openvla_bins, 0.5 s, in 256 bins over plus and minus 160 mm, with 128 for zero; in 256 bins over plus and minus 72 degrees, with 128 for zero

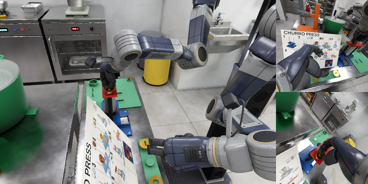R -111 -15 681, -4 81 59, -53 -52 67, 0, tips 3 46 118, 23 57 124, 6 56 122, -10 42 56, -22 42 51. L 76 133 488, -23 11 97, 96 -13 24, 59, tips 15 -9 124, 23 -84 125, 6 -84 125, -10 -41 66, -21 -39 60. Base. Camera 643, 4 -81 -59

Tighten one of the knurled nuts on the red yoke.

128 129 129 128 127 127 20 122 113 132 129 140 131 128 138 131 129 125 132 128 126 133 128 128 128 128 128 128 157 128 128 128 128 128 128 128 128 128 128 128 128 128 128 128 128 128 128
